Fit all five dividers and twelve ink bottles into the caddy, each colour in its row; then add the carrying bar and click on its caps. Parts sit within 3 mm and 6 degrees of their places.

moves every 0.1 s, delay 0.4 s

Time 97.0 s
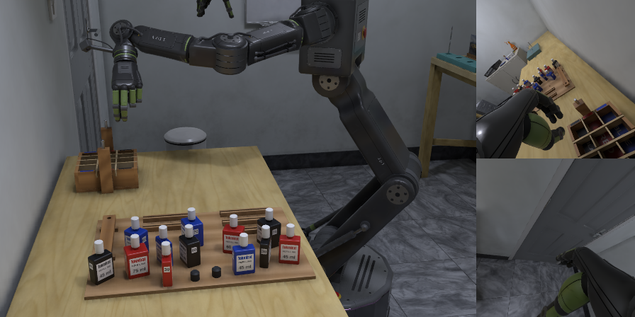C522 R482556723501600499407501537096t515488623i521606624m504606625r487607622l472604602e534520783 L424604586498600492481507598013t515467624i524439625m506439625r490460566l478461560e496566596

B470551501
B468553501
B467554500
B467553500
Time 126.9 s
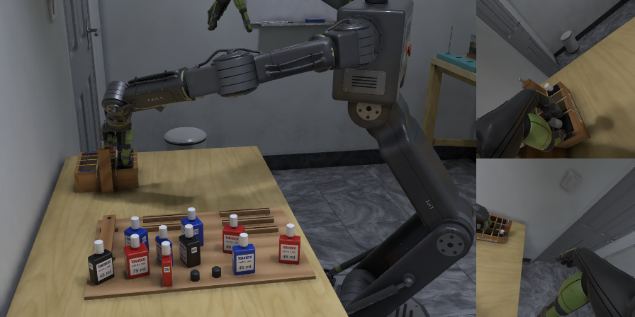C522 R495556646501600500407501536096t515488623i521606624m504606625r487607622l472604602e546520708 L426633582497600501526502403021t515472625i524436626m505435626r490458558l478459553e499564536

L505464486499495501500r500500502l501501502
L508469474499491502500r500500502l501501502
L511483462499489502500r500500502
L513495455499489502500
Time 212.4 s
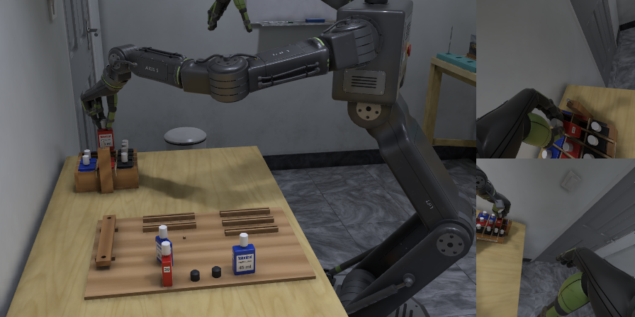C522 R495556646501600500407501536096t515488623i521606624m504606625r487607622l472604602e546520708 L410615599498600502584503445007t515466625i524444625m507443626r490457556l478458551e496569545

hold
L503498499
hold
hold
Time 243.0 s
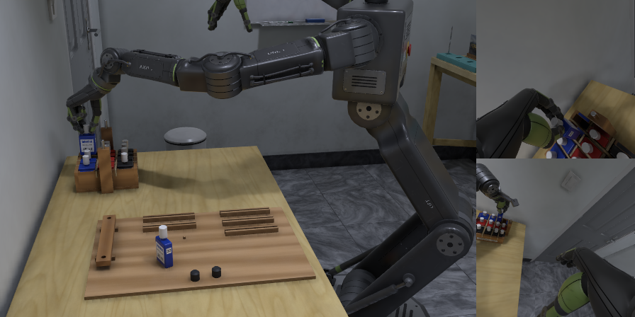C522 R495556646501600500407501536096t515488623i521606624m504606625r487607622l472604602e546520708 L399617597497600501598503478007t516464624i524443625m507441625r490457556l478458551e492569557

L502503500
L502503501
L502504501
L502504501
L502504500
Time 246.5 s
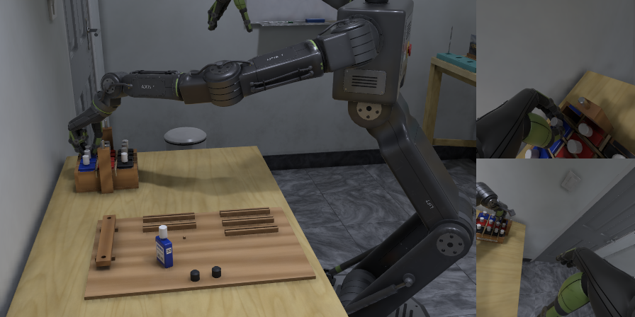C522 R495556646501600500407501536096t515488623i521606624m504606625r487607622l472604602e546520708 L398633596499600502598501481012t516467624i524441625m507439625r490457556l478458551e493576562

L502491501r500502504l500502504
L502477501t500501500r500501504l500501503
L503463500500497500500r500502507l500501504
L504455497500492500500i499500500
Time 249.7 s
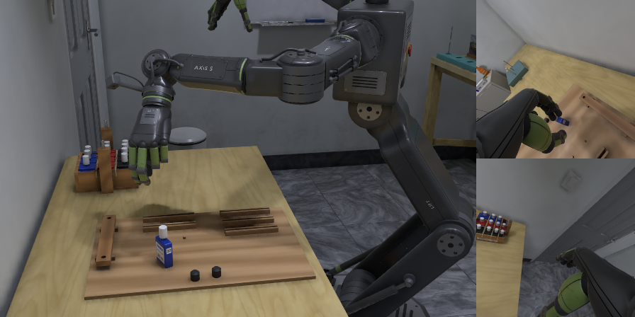C522 R495556646501600500407501536096t515488623i521606624m504606625r487607622l472604602e546520708 L456609497501600501508499600024t515473624i523434626m507434625r490459566l479461560e532558502

L510531485499488500500
L506530493499493500500
L503521499
L501509501
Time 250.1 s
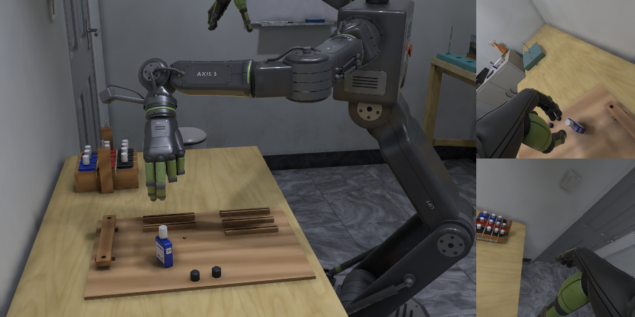C522 R495556646501600500407501536096t515488623i521606624m504606625r487607622l472604602e546520709 L461613488502600501484499599024t515473624i523434626m507434625r490459566l479461560e533557502

hold
hold
hold
hold
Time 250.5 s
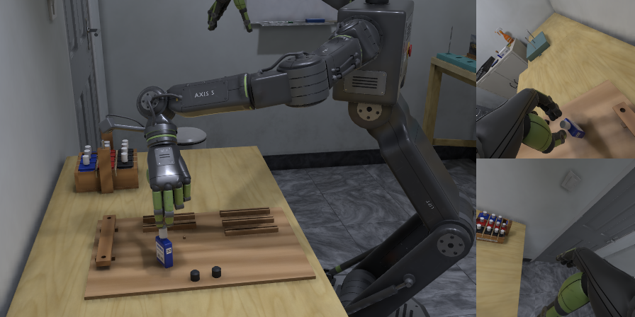C522 R495556646501600500407501536096t515488623i521606624m504606625r487607622l472604602e546520709 L463625484502600501475500597024t515473624i523434626m507434625r490459566l479461560e531560503

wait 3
L500506501500500501500
L500513500
L501516500500500501500
L501514501
L501508501
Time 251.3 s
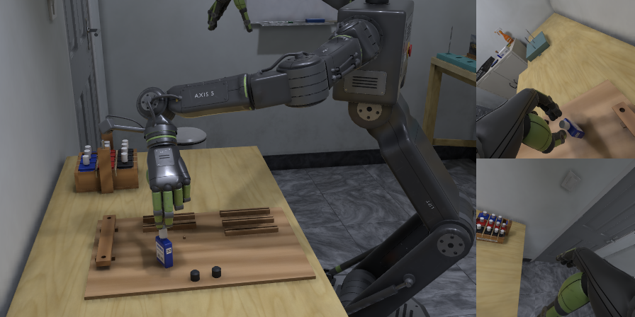C522 R495556646501600500407501536096t515488623i521606624m504606625r487607622l472604602e546520709 L463625484502600501476500597024t515473624i523434626m507434625r490459566l479461560e531560503

hold
hold
Lt500499500i500501500m500501500
L502497500t500495499i500503499m500503499r500500499l500500499
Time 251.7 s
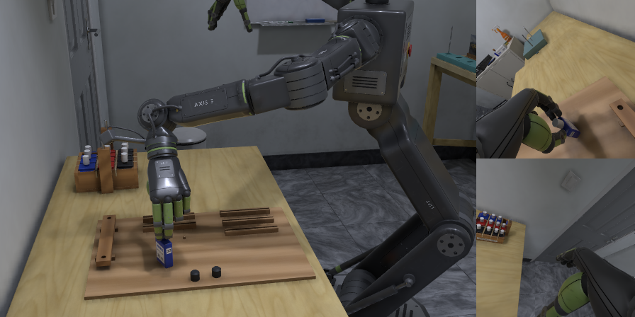C522 R495556646501600500407501536096t515488623i521606624m504606625r487607622l472604602e546520709 L463632484501600501476499597024t515473624i523434626m507434625r490459566l479461560e530562504

Lt500496500i500505500m500505500r500500501l501500500
Lt500496500i500505500m500505500
Li500504500m500504500r500500501
Lt499497500i500505500m500505500
Lt499497500i500505500m500505500
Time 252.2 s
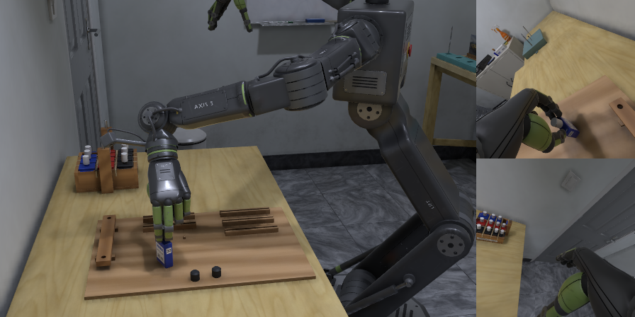C522 R495556646501600500407501536096t515488623i521606624m504606625r487607622l472604602e546520709 L463632484501600501476500597020t515471624i523436625m506436625r490459565l479461559e530562503

Lt500496500i500505500m500505500
Lt500501500i500506500m500499500
Lt500497499i500501499m500502499
Lt500492498i499502499m499504498r500500498l500500499
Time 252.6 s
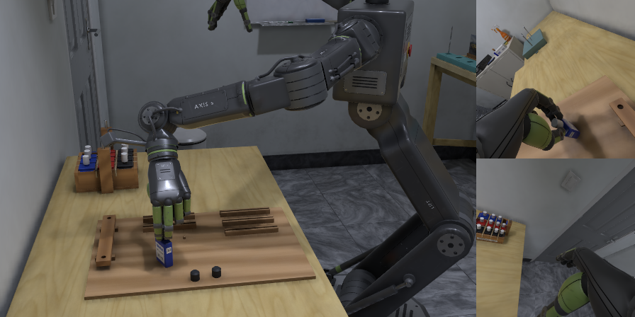C522 R495556646501600500407501536096t515488623i521606624m504606625r487607622l472604602e546520709 L463632484501600501476500597011t515468624i523441626m507441625r490459566l479461560e530562503

Lt501490497i499502498m499506498r500500497l500500497
hold
L502496501i500504499m500505498r500500497
L502484501r500500497l501500497
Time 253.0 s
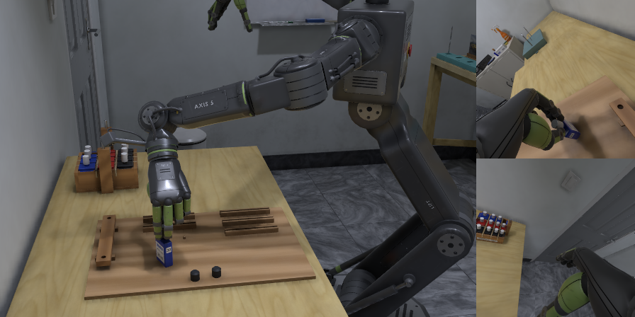C522 R495556646501600500407501536096t515488623i521606624m504606625r487607622l472604602e546520709 L463632484501600501476499597010t515468624i524445626m507442626r490459566l479461560e530562503

L501468500i499504499
L501455500500502500500t500492498r500500497
L501448502500506500500r500500497l500500498
L499446507500511500500
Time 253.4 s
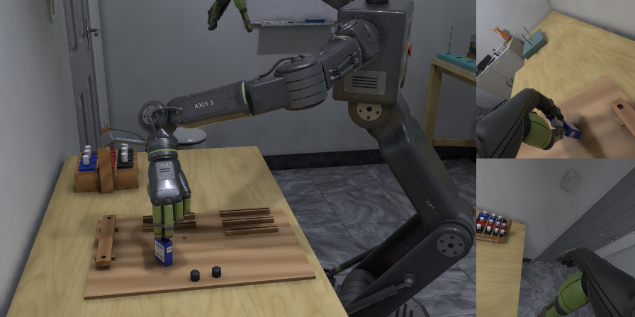C522 R495556646501600500407501536096t515488623i521606624m504606625r487607622l472604602e546520709 L463631484501600501476500597008t516466624i524444625m506443626r490460563l479461557e530561503

L495449512500516500500t500490497m500506497r500499497l500499498
L491462519500517500500t500489497i499504498
L488476525499517500500t500490497l500499499
L485487531499518500500t500492498i499503499m500505498r499499499l500499499
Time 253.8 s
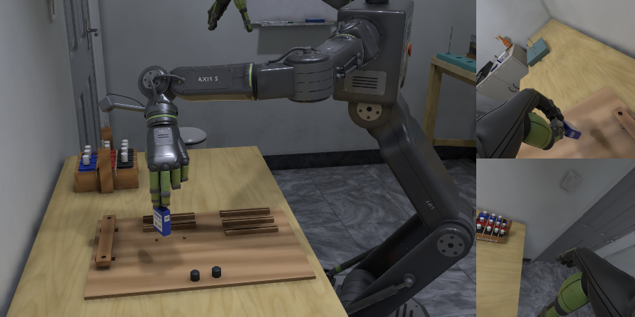C522 R495556646501600500407501536096t515488623i521606624m504606625r487607622l472604602e546520709 L462611485501600501482500598008t515466624i524445625m506443626r491460559l479461554e534557501

L483493535500518500500
L479495541500518501500r499499499l500499499
L477496545500518501500r500499499e480505511
L476496548500519500500e478503513
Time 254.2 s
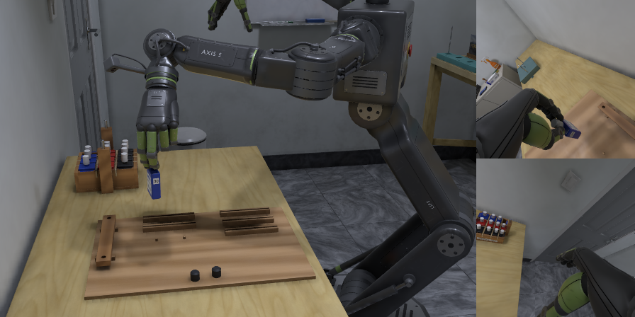C522 R495556646501600500407501536096t515488623i521606624m504606625r487607622l472604602e546520709 L457597494501600500507500600007t515466624i523445625m506443625r491459557l479460552e534556501

L476496548500518500500e477505516
L475497548500518501500
L476496547500518501500
L476496547500519501500
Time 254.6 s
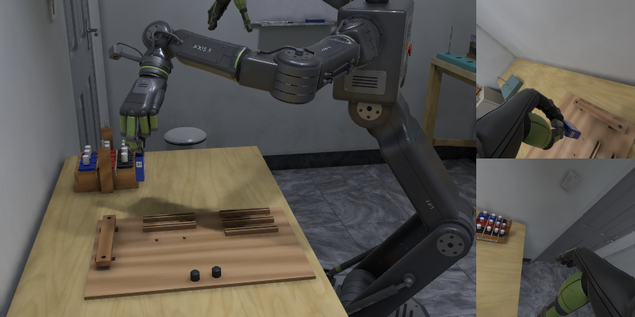C522 R495556646501600500407501536096t515488623i521606624m504606625r487607622l472604602e546520709 L447596512501600500535500594008t515467624i523444625m507443626r490458556l478459551e527558505

L476496548500519501500
L476496548500519501500
L476496548500518501500
L476496548500518500500
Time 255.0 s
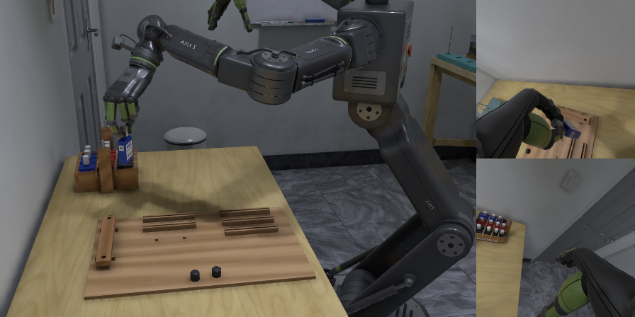C522 R495556646501600500407501536096t515488623i521606624m504606625r487607622l472604602e546520708 L434595535500600499563500578008t515467624i523444625m507443626r490458556l478459551e514561515

L476496547500519500500t499490497m499506497r500499500
L476496547500519501500t500489497i499504498e481497530
L476496547500518501500m499507497
L476496548500518501500
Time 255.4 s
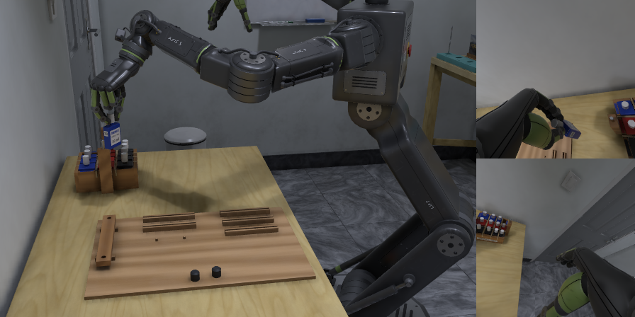C522 R495556646501600500407501536096t515488623i521606624m504606625r487607622l472604602e546520708 L424594554500600499580500560008t515467624i523444625m507443626r490458556l478459551e507563524

L476496548501519501500
L478496545501519502500
L480497541500518502500
L484501532500517501500
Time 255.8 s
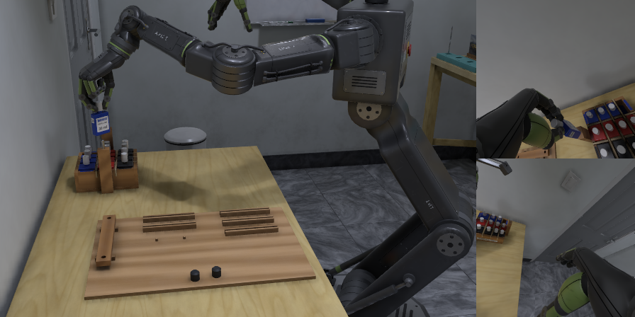C522 R495556646501600500407501536096t515488623i521606624m504606625r487607622l472604602e546520708 L411593577501600499595500532007t515466624i523444625m506443626r490457556l478459551e496562542

L488506525500517501500
L489520522501517501500
L489533522501516501500
L493539515500513501500
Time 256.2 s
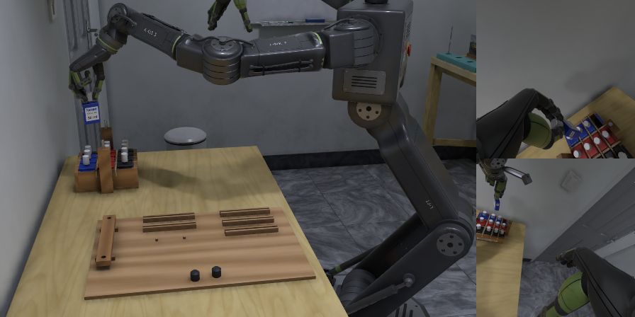C522 R495556646501600500407501536096t515488623i521606624m504606625r487607622l472604602e546520708 L403592593500600499600500508007t515466624i523444625m506443626r490457556l478459551e492560554

L499537506500509501500
L502531500
L502524498
L502513499
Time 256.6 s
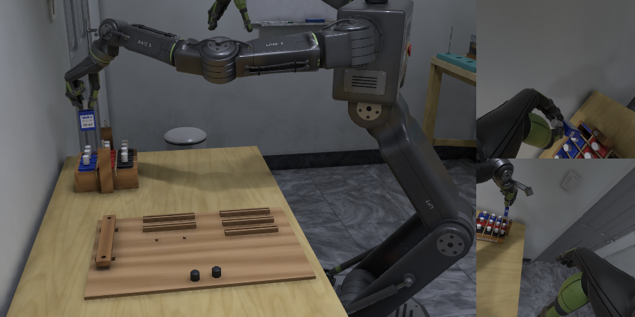C522 R495556646501600500407501536096t515488623i521606624m504606625r487607622l472604602e546520708 L397605604499600500598501481007t515466624i523444625m506443626r490457556l478459551e490564566

hold
hold
L502498501t499489497
hold
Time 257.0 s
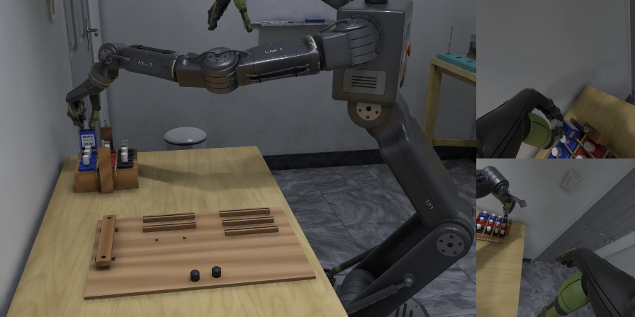C522 R495556646501600500407501536096t515488623i521606624m504606625r487607622l472604602e546520708 L397616603499600500597501477007t515466624i523444625m506443626r490457556l478459551e491569566

hold
L502500501498501500500
L502501502496501499500
L502502502496501499500
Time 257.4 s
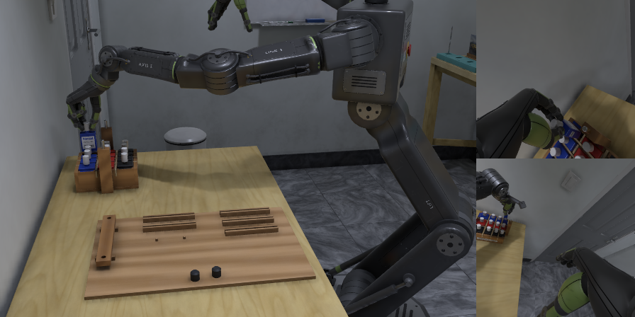C522 R495556646501600500407501536096t515488623i521606624m504606625r487607622l472604602e546520708 L397617604499600500597501477007t515466624i523444625m506443626r490457556l478459551e491570567

L502503502
L502504500
L503504500
L503504500
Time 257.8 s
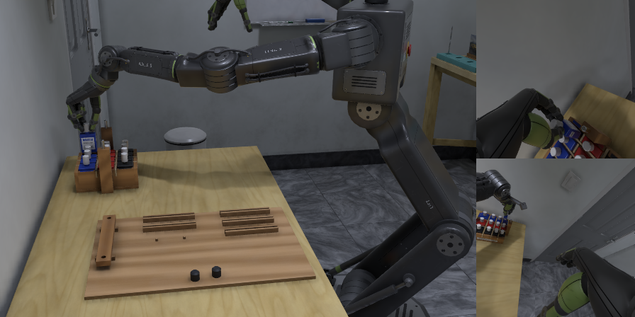C522 R495556646501600500407501536096t515488623i521606624m504606625r487607622l472604602e546520708 L397617604500600497597499476007t514466624i523444625m506443626r490457556l478459551e491569569

L502504500
L502504501
L502504502
L502504501
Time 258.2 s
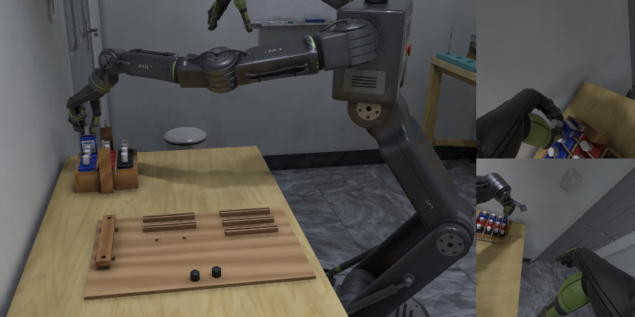C522 R495556646501600500407501536096t515488623i521606624m504606625r487607622l472604602e546520708 L397620604500600496597499476007t514466624i523444625m506443626r490457556l478459551e491569570

L503504500
L503503500
L502503499
L502504500
